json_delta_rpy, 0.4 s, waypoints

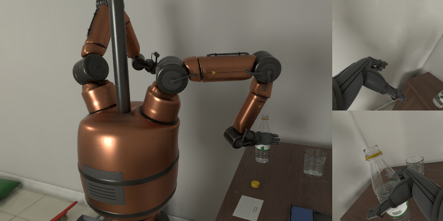R 371 -473 112, 94 4 -35, 4 -100 1, 81, tips 13 -19 99, 18 88 105, 3 90 105, -11 90 102. L 463 -28 334, -7 -86 -51, -100 8 2, 81, tips 13 10 103, 18 -89 104, 3 -89 105, -11 -90 102. Camera -902 -571 617, 87 39 -30, 40 -91 -3

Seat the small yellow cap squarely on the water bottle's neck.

{"right": {"position": {"x": -15.5, "y": 0.1, "z": 2.9}, "thumb": {"thumb_x": 0.0, "thumb_y": 7.0, "thumb_z": 4.0}, "index": {"index_x": 0.3, "index_y": 0.6, "index_z": 0.1}, "middle": {"middle_x": 0.0, "middle_y": 0.0, "middle_z": -0.1}, "ring": {"ring_x": 0.0, "ring_y": -0.1, "ring_z": 0.2}}, "left": {"position": {"x": -12.7, "y": -66.5, "z": -27.2}, "rotation": {"roll": -0.2, "pitch": 0.0, "yaw": -0.2}}}
